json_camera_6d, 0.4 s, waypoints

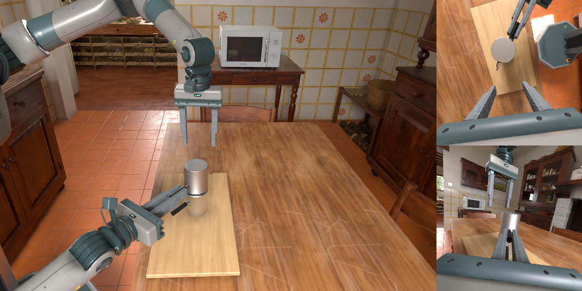R -102 124 805, 60 -37 71, 80 30 -52, 13. L -56 -14 907, -2 88 48, -100 -4 3, 74. Base. Camera 614, 2 -88 -48
{"right": {"position": [-0.102, 0.124, 0.805], "rotation": [0.019, -0.876, -0.481, 0.799, 0.303, -0.519], "gripper": 0.013}, "left": {"position": [-0.056, -0.014, 0.907], "rotation": [-0.048, 0.482, -0.875, -0.999, -0.037, 0.034], "gripper": 0.074}, "base": [0.000, 0.000, 0.000]}

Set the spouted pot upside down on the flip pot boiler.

{"right": {"position": [-0.102, 0.130, 0.808], "rotation": [0.018, -0.876, -0.482, 0.799, 0.303, -0.519], "gripper": 0.000}, "left": {"position": [-0.056, -0.014, 0.908], "rotation": [-0.048, 0.482, -0.875, -0.999, -0.036, 0.035], "gripper": 0.074}, "base": [0.000, 0.000, 0.000]}
